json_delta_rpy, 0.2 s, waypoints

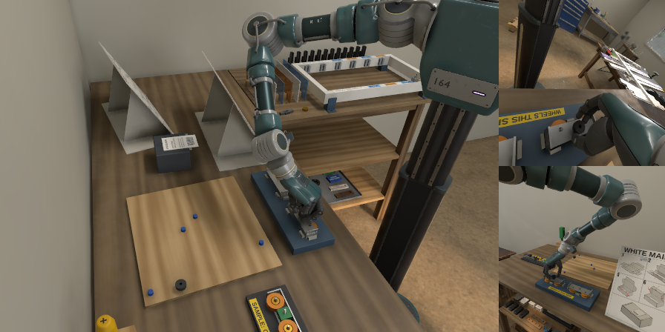R 309 -203 66, -1 0 -100, -28 96 1, 27, tips 15 26 124, 24 69 126, 6 68 125, -10 42 57, -22 41 52. Base. Camera 967 119 754, -63 -49 -60, -64 77 4

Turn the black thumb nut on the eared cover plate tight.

{"arm": {"position": {"x": 0.1, "y": 1.4, "z": 0.0}, "rotation": {"roll": 0.2, "pitch": -0.2, "yaw": 27.8}, "grip": 0.29, "thumb": {"thumb_x": 0.0, "thumb_y": -0.6, "thumb_z": 0.0}, "index": {"index_x": -1.0, "index_y": -0.1, "index_z": 0.0}, "middle": {"middle_x": 0.0, "middle_y": 0.5, "middle_z": 0.0}, "ring": {"ring_x": -0.1, "ring_y": -0.5, "ring_z": 5.1}, "little": {"little_x": 0.1, "little_y": -1.0, "little_z": 3.7}}, "base": {"forward": -0.1, "left": 0.0, "turn_left": 0.0}}
